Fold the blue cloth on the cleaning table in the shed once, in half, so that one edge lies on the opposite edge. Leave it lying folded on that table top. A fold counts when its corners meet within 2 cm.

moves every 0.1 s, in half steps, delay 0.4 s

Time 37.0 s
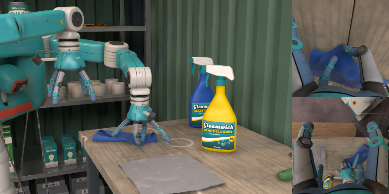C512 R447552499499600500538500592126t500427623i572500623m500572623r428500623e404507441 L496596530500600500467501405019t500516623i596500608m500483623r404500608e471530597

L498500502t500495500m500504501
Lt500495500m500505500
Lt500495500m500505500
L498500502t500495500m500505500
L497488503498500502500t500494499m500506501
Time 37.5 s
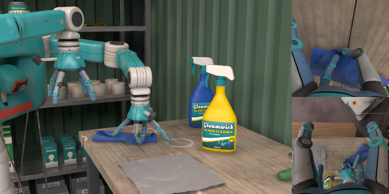C512 R447552499499600500538500592126t500427623i572500623m500572623r428500623e404507441 L496596530500600500468500405006t500509623i596500608m500489623r404500608e471530597

L499474506496498501500m500506502
L504454511490496500500m500509500
L506440520484496501500t500488493i499500501m500518489r502500502
L506438528479494504500t500478485i497500503m500532475r505500504
L509444533474492507500t500472478i495500504m500540464r505500504
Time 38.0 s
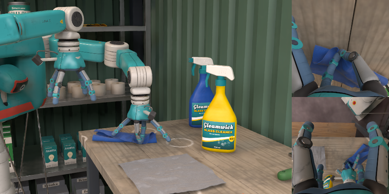C512 R447552499499600500538500592126t500427623i572500623m500572623r428500623e404507441 L496595531500600500467500405000t500504624i596500608m500493625r404500608e471530598

L513454535470492506500i495500504r505500504
L512464539470492506500t500502500i495500504m500503497r505500504
L513478544470492508500i499500501r501500500
L513492544472490508500t500503500i502500498m500503496r497500498
L512508537476492505500t500499498i504500497m500507495r495500496
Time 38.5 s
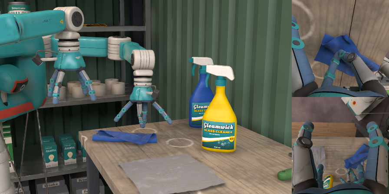C512 R447552499499600500538500592126t500427623i572500623m500572623r428500623e404507441 L498581536498599483473483405000t500500623i594500610m500494627r408500612e473525613

L510514531481494504500i503500498r497500497
L504508517489496504500t500498499i501500499r499500499
L499502506t500497499i498500502m500508496r499500499
Lt500497498i497500502r499500499
Lt500498498i496500503m500507496
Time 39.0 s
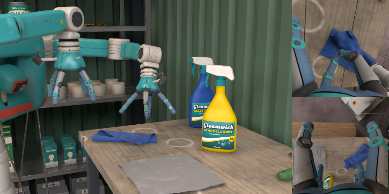C512 R447552499499600500538500592126t500427623i572500623m500572623r428500623e404507441 L502577546495590457482457411000t500503623i592500612m500493625r407500611e471528633

Li498500501
Lt500497498i498500501m500508495
L496496491504500499500t500499499i499500500m500505496
L491498478513502497500t500507500i503500498m500497498r495500496
L486500462521502496500t500515501i506500496m500487500
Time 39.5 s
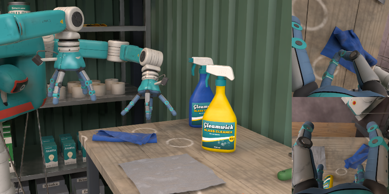C512 R447552499499600500538500592126t500427623i572500623m500572623r428500623e404507441 L503579548494588453484453413000t500503622i590500613m500494625r410500614e470530637

L481504447529502496500t500517501i507500495m500484500r494500495
L477506438534504493500t500513501m500487501r497500497
L477508436536504493500t500506500m500493500r497500497
L478510442534502495500r498500498
L480510449529502496500
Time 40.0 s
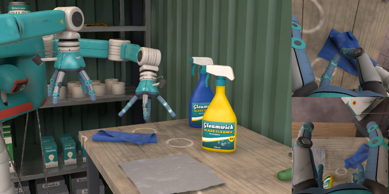C512 R447552499499600500538500592126t500427623i572500623m500572623r428500623e404507441 L501579543496593464482464409011t500513623i594500611m500488623r407500612e472529630

L486508460523502497500
L488506471515502497500t500499501m500501500
L492504482509502498500
L495500493504500499500t500499500
hold
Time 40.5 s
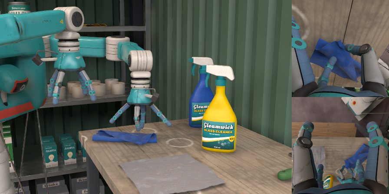C512 R447552499499600500538500592126t500427623i572500623m500572623r428500623e404507441 L495583527499600494478494403029t500521623i596500609m500479623r404500608e472525601

hold
L500510502
L500526502
L500536500
L500538500
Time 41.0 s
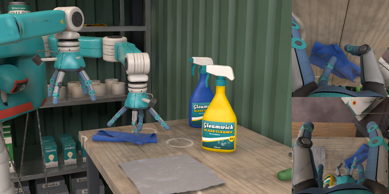C512 R447552499499600500538500592126t500427623i572500623m500572623r428500623e404507441 L494584524500600500478500402027t500520623i596500609m500480623r404500608e470524592

L496532499
L496524501
L500516502
L500510502
hold
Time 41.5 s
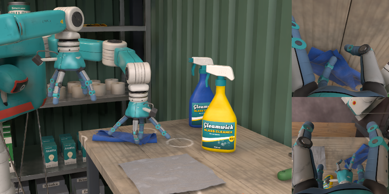C512 R447552499499600500538500592126t500427623i572500623m500572623r428500623e404507441 L494592524500600500478500402027t500520623i596500609m500480623r404500608e470528591

L498502500m500499500
hold
hold
L495500495500502500500t500501500m500498501
L490498490500506500500
L485498484500508500500
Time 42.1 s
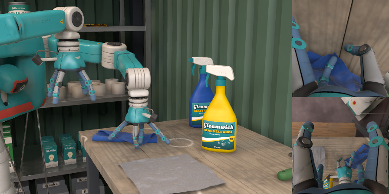C512 R447552499499600500538500592126t500427623i572500623m500572623r428500623e404507441 L495596524500600500478500402026t500520623i596500609m500480622r404500608e470531591

L482500480500508500500
L482500478500508500500m500499501
L482500478500508500500
L483500482500508500500
L486498487500506500500
L491486492
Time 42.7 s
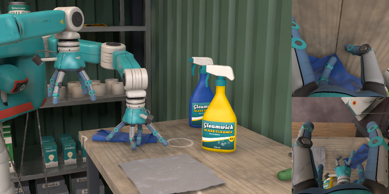C512 R447552499499600500538500592126t500427623i572500623m500572623r428500623e404507441 L492596521500600500473500404029t500521623i596500609m500479623r404500608e469531588

L496474499498502500500
L502464511498508500500m500501500
L504464521500514500500
L506472528500516500500
L508482530500518502500
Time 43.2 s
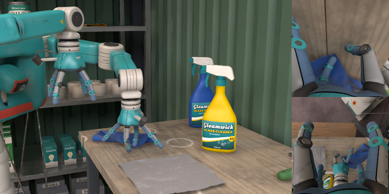C512 R447552499499600500538500592126t500427623i572500623m500572623r428500623e404507441 L489595516500600501468501405029t500521623i596500609m500478624r404500608e467530584

L507492526500516502500
L504496519500512500500
hold
L499496504500502500500
hold
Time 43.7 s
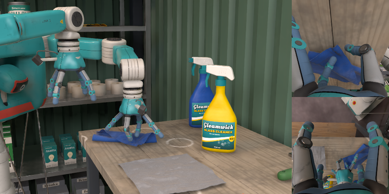C512 R447552499499600500538500592126t500427623i572500623m500572623r428500623e404507441 L491588522500600500457500410029t500521623i596500609m500479624r404500608e470526591

hold
L500508502
L503518505
L503524507
L501526504
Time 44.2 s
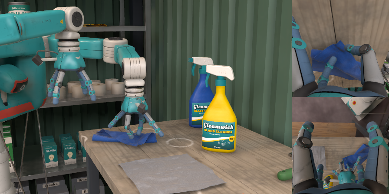C512 R447552499499600500538500592126t500427623i572500623m500572623r428500623e404507441 L492588524500600500451500413029t500521623i596500609m500479624r404500608e471526594

L500522502
L500516502
L500512502
L498508502
hold
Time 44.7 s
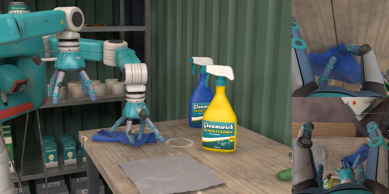C512 R447552499499600500538500592126t500427623i572500623m500572623r428500623e404507441 L492593525500600500452500412029t500521623i596500609m500479624r404500608e471529594

hold
L498502502t500496500m500504500
L498500502
Lt500496500m500504500
L500500502t500496500m500504500
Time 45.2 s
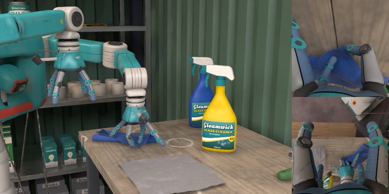C512 R447552499499600500538500592126t500427623i572500623m500572623r428500623e404507441 L493596526500600500452500412028t500521623i596500609m500480623r404500608e470530593

L499500504t500496500m500504500
Lt500496500
L499500504t500496500m500504500
Lt500496500
L499500504t500496500m500504501
Lt500496500m500504501
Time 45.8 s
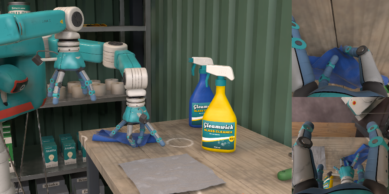C512 R447552499499600500538500592126t500427623i572500623m500572623r428500623e404507441 L493596526500600500452500413016t500515623i596500609m500485623r404500608e470530594

L499500504t500496500
L500498502t500495500m500504500
L500488502t500495500m500504500
L501474504496498501500t500495500m500505501
L503454513489496502500t500494500m500507502
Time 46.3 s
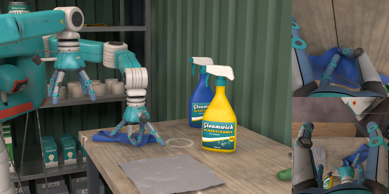C512 R447552499499600500538500592126t500427623i572500623m500572623r428500623e404507441 L493596526500600500452500412005t500509623i596500609m500491623r404500608e470530594

L506440520485496505500t500493499m500508500
L511438527480494508500t500493496m500512494r501500501
L515444534476492509500t500483489i498500502m500529483r504500504
L516454538473492511500t500475481i495500504m500541470r505500504
L517462543471492512500t500500499m500503498r505500504
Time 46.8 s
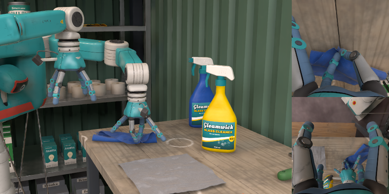C512 R447552499499600500538500592126t500427623i572500623m500572623r428500623e404507441 L494591527499600496453496412000t500504624i596500609m500494626r404500608e472528598

L519478545471492512500i499500501m500502496r501500501
L519494545473490511500r498500498
L516508538478492509500t500494496i501500499m500510492r498500499
L514514532482494508500t500491495i495500504m500515490r505500504
L506508518491496506500t500494497m500512493r508500506
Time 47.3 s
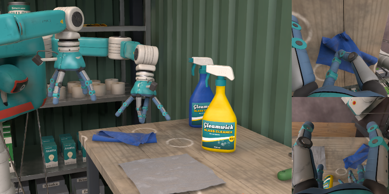C512 R447552499499600500538500592126t500427623i572500623m500572623r428500623e404507441 L498577536492596473460472413000t500503624i592500612m500495627r408500612e473526617

Lt500498499i495500504m500506496r505500504
Lt500499499i499500501r500500499
L498498500i502500498m500506497r496500497
Li504500497m500507496r495500496
Lt500498498
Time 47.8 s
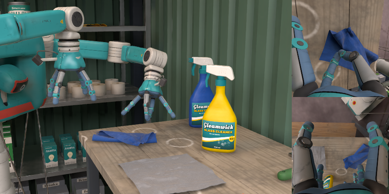C512 R447552499499600500538500592126t500427623i572500623m500572623r428500623e404507441 L502579545486588455469453417000t500502623i590500614m500494625r410500614e471531631

Li503500498
Lt500497498i501500499m500507496r498500498
Lt500498499
L495498493507500497500t500503500i501500499m500501498r497500497
L491498486515502495500t500512501i504500497m500491499r494500495
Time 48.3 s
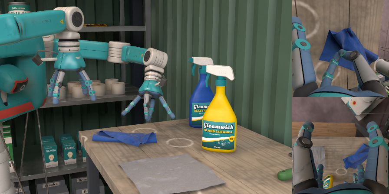C512 R447552499499600500538500592126t500427623i572500623m500572623r428500623e404507441 L502579545486588455469453417000t500503623i590500614m500494625r410500614e471531631

L485496476524504491500t500515500i505500496m500484499
L484498472529504490500t500515500r495500496
L482500470531504488500t500509500
L482500470531504488500r497500497
L482500470531504490500r497500497
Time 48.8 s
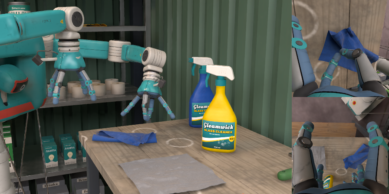C512 R447552499499600500538500592126t500427623i572500623m500572623r428500623e404507441 L501579543488592462467460414005t500510623i593500611m500491623r410500614e472530628

L482502470531504490500r497500497
L482504468531504488500t500499500m500501500r498500498
L482506468533504489500
L482506470533504491500
L482508470531504490500r498500498
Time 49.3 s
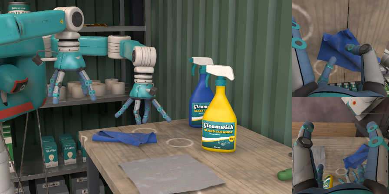C512 R447552499499600500538500592126t500427623i572500623m500572623r428500623e404507441 L497580535496599491461490408030t500522623i596500609m500478623r407500611e473524610

L484516470531504490500r498500498
L484522472528504492500
L487528483520502494500r498500498
L497534497509502498500
L501534506502500498500
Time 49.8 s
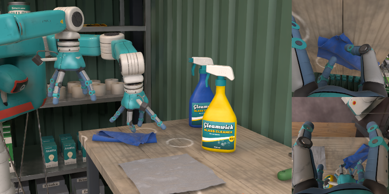C512 R447552499499600500538500592126t500427623i572500623m500572623r428500623e404507441 L492583527506598521458521412028t500521623i596500609m500479623r408500612e469521587

L503526507
L504512511500500500500r496500497
L507502516
L510496519
L512496521r497500497
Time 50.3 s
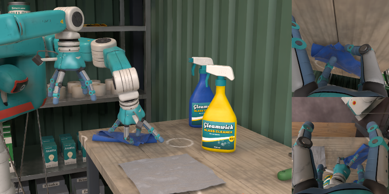C512 R447552499499600500538500592126t500427623i572500623m500572623r428500623e404507441 L491592525510594533458534416028t500521623i596500609m500479623r410500614e462526574

L511496523r497500497
L512496521r497500497
L512494521
L510492521
L510490521
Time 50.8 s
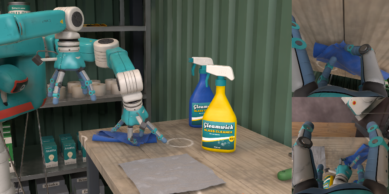C512 R447552499499600500538500592126t500427623i572500623m500572623r428500623e404507441 L494593529509594533458534416028t500521623i596500609m500479623r407500611e464527577

L510490521
L508492518
L507496516
hold
hold
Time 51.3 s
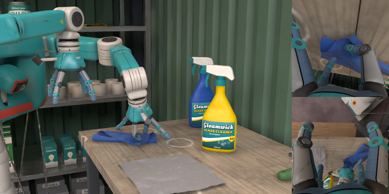C512 R447552499499600500538500592126t500427623i572500623m500572623r428500623e404507441 L498592535509594533458534416028t500521623i596500609m500479623r407500611e467526583

L498496502
hold
Lt500501500m500499500
L496486499
L493476496
L479480493496504501500m500499500
L464490488493508503500
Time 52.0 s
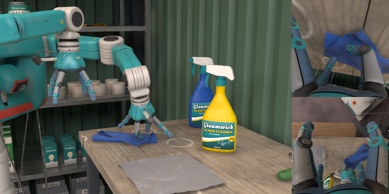C512 R447552499499600500538500592126t500427623i572500623m500572623r428500623e404507441 L499591538509594533458534416028t500521623i596500609m500479623r407500611e468525586

L458502487493512505500
L460510487491512506500
L475518493
L490524498
L496522499
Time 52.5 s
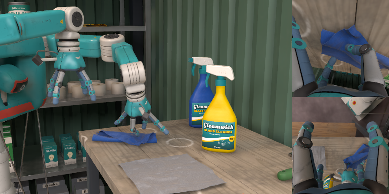C512 R447552499499600500538500592126t500427623i572500623m500572623r428500623e404507441 L495588536510595530455531416030t500522623i596500609m500478623r407500611e469523588

L498514500
hold
L498500500
L495500495500502500500t500501501
L490500490t500502501
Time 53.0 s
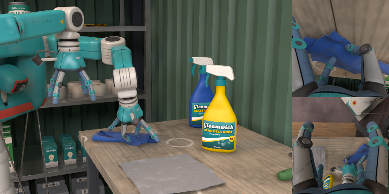C512 R447552499499600500538500592126t500427623i572500623m500572623r428500623e404507441 L489594534508596526450527418030t500522623i596500609m500478623r407500611e469526589

L485498484498502500500
L481498482498502502500t500504502
L480498479495504503500t500504502
L482500480493504503500t500505502
L485502484489502504500
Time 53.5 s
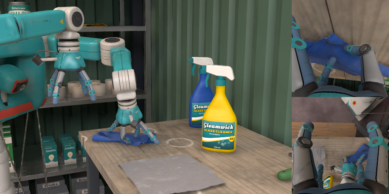C512 R447552499499600500538500592126t500427623i572500623m500572623r428500623e404507441 L488595532509596526449527418028t500519622i596500609m500478623r407500611e469527587

L490504492482500506500
L494504499478500508500t500505501
L497506503478500509500
L497506503482500508500t500506502
L498506502484500507500
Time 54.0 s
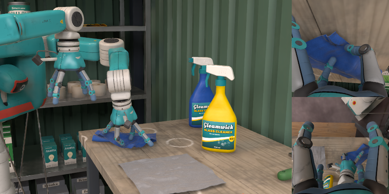C512 R447552499499600500538500592126t500427623i572500623m500572623r428500623e404507441 L484595527507598520447521418029t500521623i596500609m500478623r407500611e468527586

hold
hold
L498504502
hold
Lt500499501m500504500
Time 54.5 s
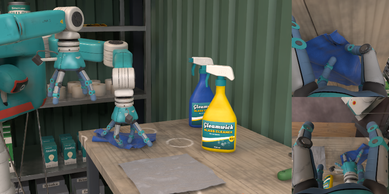C512 R447552499499600500538500592126t500427623i572500623m500572623r428500623e404507441 L484596526500600501446501416030t500522623i596500609m500478623r407500611e471530596

L499504504t500496500
L501504506t500496500m500505500
L502504509t500495500m500505500
L502504509t500496500m500504500
L502504509t500496500m500504500
L502504509t500496500m500504500
L502502509t500497501m500504501
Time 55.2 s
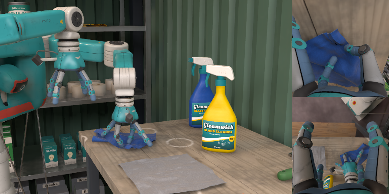C512 R446552499499600500538500592126t500427623i572500623m500572623r428500623e404507441 L484596527499600500446500416024t500519623i596500609m500482623r407500611e471530597

L502502509t500497501m500504501
L502502509t500497501m500504501
L502504509t500496500m500505500
Lt500496500m500505500
L501504506t500496500m500505500
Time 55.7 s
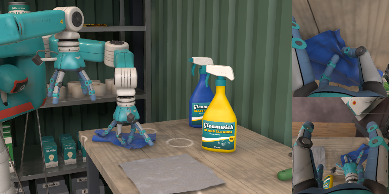C512 R447552499499600500538500592126t500427623i572500623m500572623r428500623e404507441 L485596528499600500446500416010t500512622i596500609m500488623r407500611e471530598

Lt500496501m500504502
Lt500495497m500507496
L501500506500500502500t500484490i498500502m500522485r500500499
L501496506498500502500t500475482i495500504m500533472r502500502
L501484504496498501500t500473481i493500505m500535469r505500504
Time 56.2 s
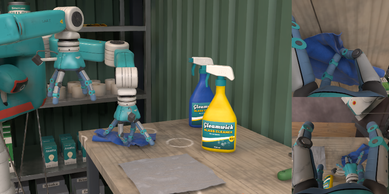C512 R446552499499600500538500592126t500427623i572500623m500572623r428500623e404507441 L485596529500600500446500416000t500507623i596500609m500494623r406500611e472530599

L501474504496496501500t500474481i494500505r505500504
L501470504496496501500i495500504r505500503
L501472504495498503500i494500504r504500503
L502474502495498503500r503500502
L502478502496498501500r504500503
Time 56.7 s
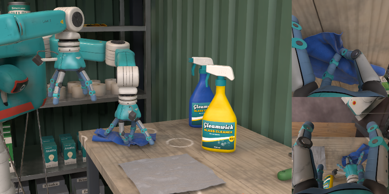C512 R447552499499600500538500592126t500427623i572500623m500572623r428500623e404507441 L486594530498600498446498416000t500507624i591500613m500495624r409500613e472529601

Li495500503r502500501
Li495500503
Li495500503r499500500
hold
L498496502
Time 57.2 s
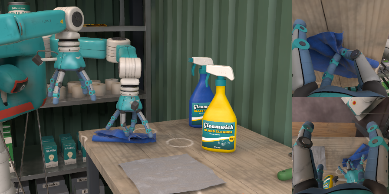C512 R447552499499600500538500592126t500427623i572500623m500572623r428500623e404507441 L486588530497600494449493414000t500507624i584500618m500495624r415500618e473526604

Lr499500499
L501492504496498501500r502500501
L504482511489496502500
L508476518483494503500r503500502
L511476525478492506500r503500502
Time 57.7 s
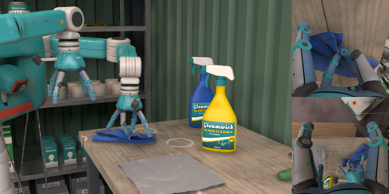C512 R447552499499600500538500592126t500427623i572500623m500572623r428500623e404507441 L486588530497600494449493414000t500507624i579500621m500495624r416500618e473526604

L513480527476490507500r502500501
L513484527476490509500r501500500
L513490527475490511500
L514494530475490511500r501500500
L514500530475490511500r503500501
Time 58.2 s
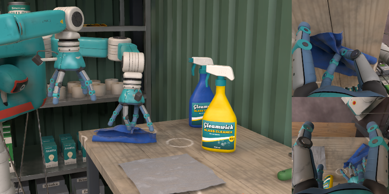C512 R447552499499600500538500592126t500427623i572500623m500572623r428500623e404507441 L488583534495598482453482414000t500507624i579500621m500495624r419500620e473526613

L514508530475490513500
L514516532475492513500r503500501
L516524532475492513500r502500501
L516528530479492512500
L513526525486494507500
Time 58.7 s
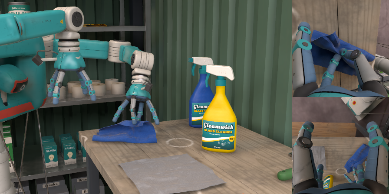C512 R447552499499600500538500592126t500427623i572500623m500572623r428500623e404507441 L492582541489590459464458417000t500507624i579500621m500495624r421500621e471531630

L508522518493496505500
L504518511
L503512507500498500500
hold
hold
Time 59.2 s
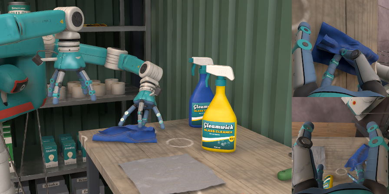C512 R447552499499600500538500592126t500427623i572500623m500572623r428500623e404507441 L497588548483579441475438425000t500507624i579500621m500495624r424500622e467540641

hold
Lt500477483i501500499m500531473r498500499
Lt500491492i508500495m500515488r490500495
Lt500508498i514500491m500493497r483500490
Lt500514500m500484500r485500490
Lt500515501i510500493m500482501r488500491
Lt500510501i506500495m500486502r493500494
